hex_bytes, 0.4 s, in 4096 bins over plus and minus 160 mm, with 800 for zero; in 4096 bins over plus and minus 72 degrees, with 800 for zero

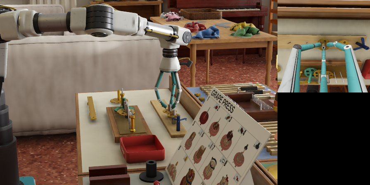R 118 546 1824, 0 100 0, -36 0 -93, 23, tips 0 -18 199, 15 9 200, -16 9 200. Camera 616, 0 26 97, 100 2 0

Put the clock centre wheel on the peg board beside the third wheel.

8017FF7A1800800800D9F8008008008058037F4800800800
